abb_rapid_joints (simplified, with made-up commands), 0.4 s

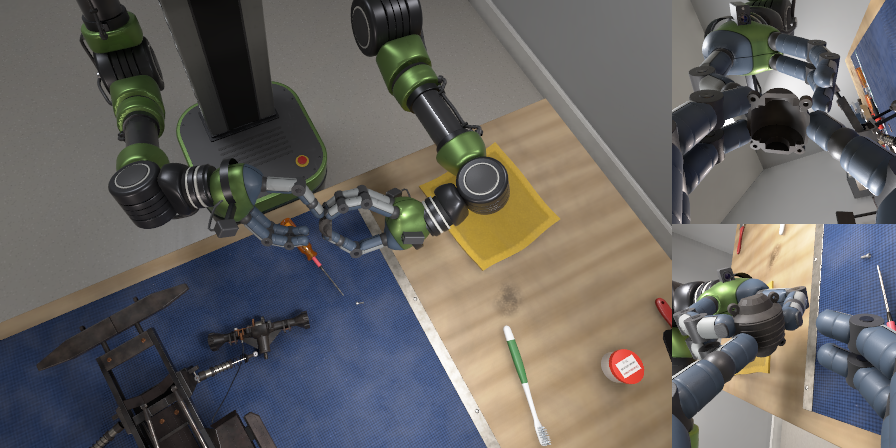R joints 6 11 103 95 -71 83, 637 -68 132, 60 70 -40, 16 -59 -79, 36, tips 0 -25 145, 12 28 147, -12 28 147. L joints -3 43 53 62 -90 -121, 655 -35 131, -38 -92 10, 46 -28 -84, 29, tips 0 21 143, 12 -25 146, -12 -26 147. Torso joints 546. Camera 847 -165 722, -30 21 -93, 44 90 6
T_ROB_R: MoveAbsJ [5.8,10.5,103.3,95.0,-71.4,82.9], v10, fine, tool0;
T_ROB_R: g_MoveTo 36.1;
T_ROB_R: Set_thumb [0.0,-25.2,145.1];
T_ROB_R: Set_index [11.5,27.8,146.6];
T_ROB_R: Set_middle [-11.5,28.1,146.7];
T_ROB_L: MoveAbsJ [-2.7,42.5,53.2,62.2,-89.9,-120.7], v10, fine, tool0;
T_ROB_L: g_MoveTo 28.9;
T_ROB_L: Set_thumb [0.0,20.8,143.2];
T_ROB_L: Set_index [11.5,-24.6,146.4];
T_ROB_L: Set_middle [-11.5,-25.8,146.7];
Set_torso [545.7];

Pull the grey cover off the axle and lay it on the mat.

T_ROB_R: MoveAbsJ [6.5,12.5,103.2,94.3,-77.5,78.0], v20, fine, tool0;
T_ROB_R: g_MoveTo 42.5;
T_ROB_R: Set_thumb [0.0,-31.9,144.9];
T_ROB_R: Set_index [11.5,27.8,146.7];
T_ROB_R: Set_middle [-11.5,28.2,146.7];
T_ROB_L: MoveAbsJ [-2.6,42.4,53.2,61.9,-89.3,-120.7], v10, fine, tool0;
T_ROB_L: g_MoveTo 13.8;
T_ROB_L: Set_thumb [0.0,-13.3,125.2];
T_ROB_L: Set_index [11.5,10.8,129.9];
T_ROB_L: Set_middle [-11.5,9.8,130.3];
